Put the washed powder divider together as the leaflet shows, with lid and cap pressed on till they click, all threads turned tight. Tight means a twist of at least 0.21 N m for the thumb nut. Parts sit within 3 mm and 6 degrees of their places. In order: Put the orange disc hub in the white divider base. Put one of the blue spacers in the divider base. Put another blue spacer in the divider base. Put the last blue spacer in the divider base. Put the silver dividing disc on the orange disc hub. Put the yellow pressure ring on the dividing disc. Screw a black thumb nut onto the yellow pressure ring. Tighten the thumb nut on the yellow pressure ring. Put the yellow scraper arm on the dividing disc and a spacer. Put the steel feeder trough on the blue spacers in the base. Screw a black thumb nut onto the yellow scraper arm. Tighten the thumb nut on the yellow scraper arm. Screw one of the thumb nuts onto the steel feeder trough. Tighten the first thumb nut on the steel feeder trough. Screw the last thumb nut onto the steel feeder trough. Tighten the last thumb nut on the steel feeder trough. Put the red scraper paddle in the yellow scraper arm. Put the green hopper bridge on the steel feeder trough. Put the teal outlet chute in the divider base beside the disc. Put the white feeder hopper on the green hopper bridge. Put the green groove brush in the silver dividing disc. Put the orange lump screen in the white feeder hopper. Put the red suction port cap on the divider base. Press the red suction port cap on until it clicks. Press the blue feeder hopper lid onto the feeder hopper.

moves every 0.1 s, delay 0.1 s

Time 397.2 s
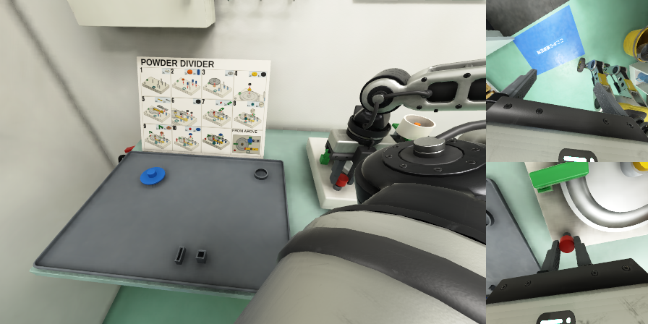C542 R559587329500600499600500492027e606508280 L393559179500600500568500573110e434520122 E453542

R500504501
R500504501
R500504500
R500505500
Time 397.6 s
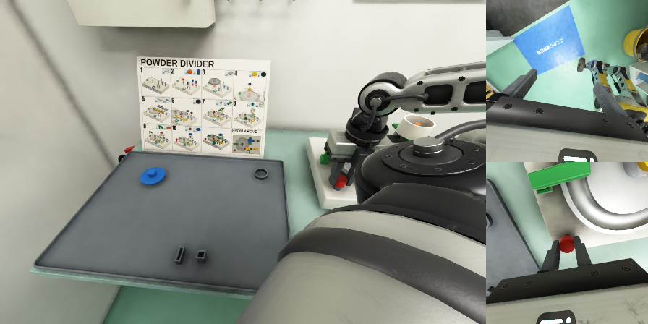C542 R560589329500600499600500491027e606508281 L393559179500600500568500573110e434520122 E453542

R500505500
R500505500
R500505500
R500505500
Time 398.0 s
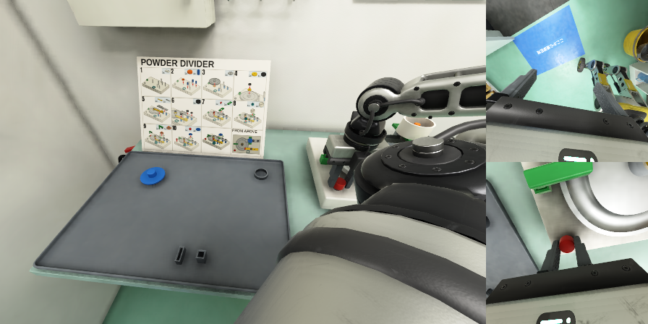C542 R560591329500600499600500492027e606508282 L393559179500600500568500573110e434520122 E453542

R500504500
R500503500
hold
R500500500
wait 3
